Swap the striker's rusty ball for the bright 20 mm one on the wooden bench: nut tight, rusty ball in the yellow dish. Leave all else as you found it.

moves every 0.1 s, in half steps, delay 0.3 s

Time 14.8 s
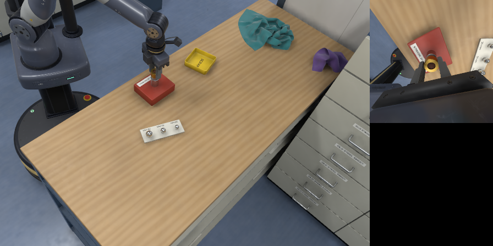C556 R493737465500600501569501427033e423635483

R497498500497390497500
R497498500499392499500
R497498500499392499500
R497498500499390499500
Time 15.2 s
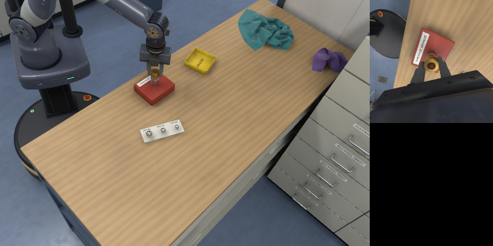C556 R493737465499600500600501502033e423635483

R497498500499390499500
R497498500499388499500
R497498500499392499500
R497498500499392499500
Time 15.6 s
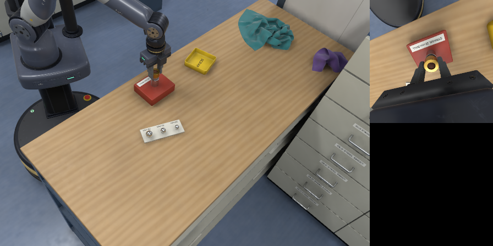C556 R493737465499600500574500568033e423635483

R497498500499390499500
R497498500499390499500
R497498500497390500500
R497498500496390499500
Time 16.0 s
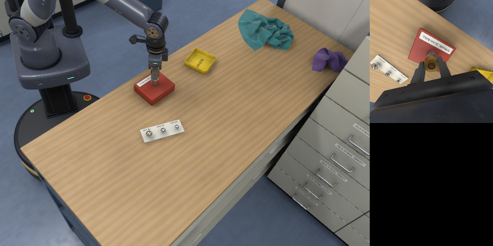C556 R493737465500600500499500600033e423635483

R497498500497392497500
R497498500497390497500
R497498500497390497500
R497498500499390499500
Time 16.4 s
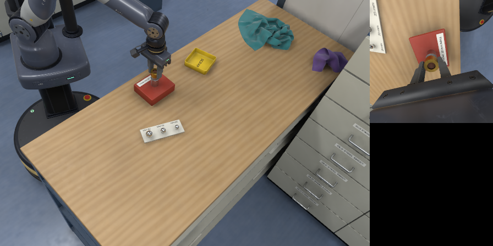C556 R493737465499600500418499557033e423635483

R497498500499390499500
R497498500499390499500
R497498500499390499500
R497498500499390499500
